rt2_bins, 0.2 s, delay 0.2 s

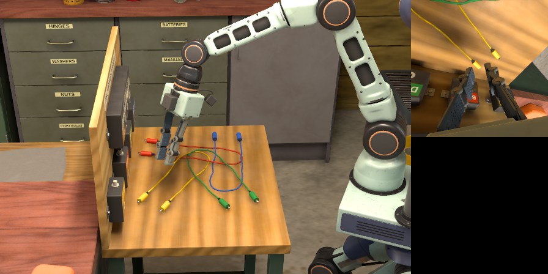R 548 231 122, 17 33 -93, -89 46 0, 25. Base. Camera -93 1516 1043, 33 -79 -52, -92 -38 0

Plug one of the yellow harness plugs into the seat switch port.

0 137 134 112 138 126 155 208 128 128 128
